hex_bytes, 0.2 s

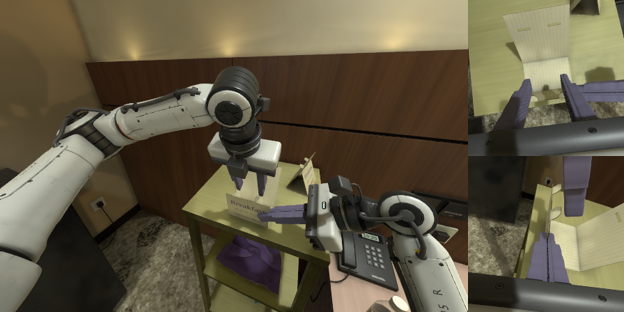R 79 330 293, -74 52 43, 39 -18 90, 0. L 43 263 326, 17 90 40, 91 1 -40, 49. Base. Camera 384, 0 47 88, 100 0 0

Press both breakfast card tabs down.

800800800800800800FFF7A18027E18008008009D8800800800
